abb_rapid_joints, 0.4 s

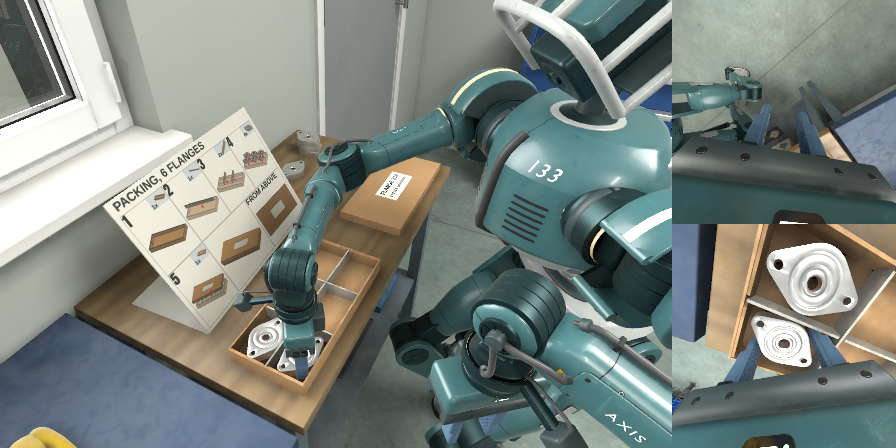R joints 73 2 -82 70 72 -91 70, 483 52 21, 0 1 -100, -5 -100 -1, 67. L joints 90 78 -73 133 102 -102 -34, 310 298 180, 0 0 -100, 100 0 0, 36. Torso joints 254. Base. Camera 515 496 679, -16 -76 -63, -98 21 0
T_ROB_R: MoveAbsJ [73.4,1.7,-81.8,69.9,72.2,-90.7,69.8], vmax, fine, tool0;
T_ROB_R: g_MoveTo 67.1;
T_ROB_L: MoveAbsJ [90.0,78.5,-73.0,132.9,102.0,-102.4,-34.4], vmax, fine, tool0;
T_ROB_L: g_MoveTo 36.3;
Set_torso [254.3];
Set_base [0.0,0.0,0.0];

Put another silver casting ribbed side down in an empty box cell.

T_ROB_R: MoveAbsJ [74.3,1.8,-81.0,70.5,72.9,-92.0,70.1], vmax, fine, tool0;
T_ROB_R: g_MoveTo 67.2;
